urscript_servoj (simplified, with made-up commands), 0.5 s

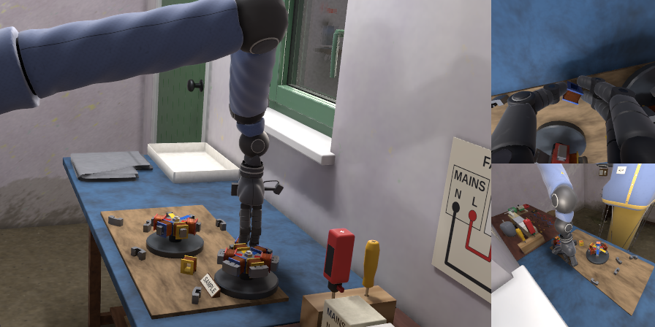R joints 108 11 -128 94 -54 14 -81, 785 14 50, 1 0 -100, -29 -96 0, 19, tips 0 -21 175, 15 16 176, -15 25 179. Torso joints 642. Base. Camera 142 -1367 690, 40 88 -27, 92 -39 8
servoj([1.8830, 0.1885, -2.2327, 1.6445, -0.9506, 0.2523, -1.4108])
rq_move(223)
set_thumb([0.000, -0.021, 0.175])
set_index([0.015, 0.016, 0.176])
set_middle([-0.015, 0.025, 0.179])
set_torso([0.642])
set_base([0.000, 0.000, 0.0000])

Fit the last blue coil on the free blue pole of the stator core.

servoj([1.9205, 0.1524, -2.2320, 1.6665, -0.9453, 0.2762, -1.4655])
rq_move(255)
set_thumb([0.000, -0.009, 0.171])
set_index([0.015, 0.011, 0.174])
set_middle([-0.015, 0.007, 0.173])
set_torso([0.641])
set_base([0.000, 0.000, 0.0002])
